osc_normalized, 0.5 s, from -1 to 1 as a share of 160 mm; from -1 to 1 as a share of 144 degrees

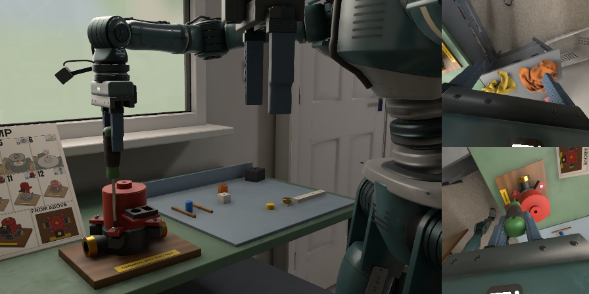R 552 -115 254, 0 1 -100, 44 -90 0, 31. L 345 282 365, 0 0 -100, 0 100 0, 110. Base. Camera 451 739 393, -12 -98 -17, -99 13 0

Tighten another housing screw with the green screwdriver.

[0.004, 0.026, 0.000, -0.002, 0.001, -0.424, 0.60, 0.000, 0.000, 0.000, 0.000, 0.000, 0.000, -1.00, 0.000, 0.000, 0.000]
